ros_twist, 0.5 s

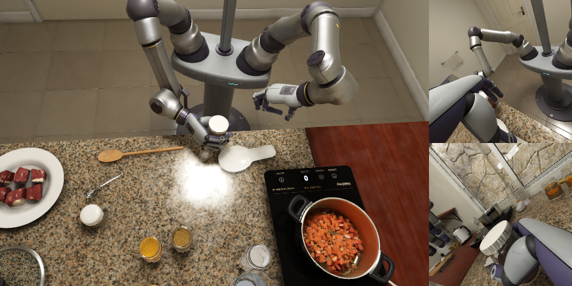R 522 110 83, -32 91 -24, 94 34 0, 21, tips 17 24 134, 24 64 135, 6 59 136, -13 69 133. L 472 235 192, -1 -1 -100, 26 96 -1, 80, tips 17 -3 137, 27 -100 138, 5 -100 138, -11 -30 89. Camera 1029 119 945, -47 -5 -88, -21 98 6

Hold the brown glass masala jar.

right_twist: {linear: {x: -0.090, y: 0.118, z: -0.033}, angular: {x: 0.00, y: 0.00, z: 0.62}}
right_gripper: {position: 0.006}
right_thumb: {thumb_x: 0.000, thumb_y: 0.000, thumb_z: 0.000}
right_index: {index_x: 0.000, index_y: 0.000, index_z: 0.000}
right_middle: {middle_x: 0.000, middle_y: 0.000, middle_z: 0.000}
right_ring: {ring_x: 0.000, ring_y: 0.000, ring_z: 0.000}
left_twist: {linear: {x: 0.030, y: -0.154, z: -0.069}, angular: {x: 0.00, y: 0.00, z: -0.41}}
left_gripper: {position: 0.080}
left_thumb: {thumb_x: 0.000, thumb_y: 0.000, thumb_z: 0.000}
left_index: {index_x: 0.000, index_y: 0.000, index_z: 0.000}
left_middle: {middle_x: 0.000, middle_y: 0.000, middle_z: 0.000}
left_ring: {ring_x: 0.000, ring_y: 0.000, ring_z: 0.000}
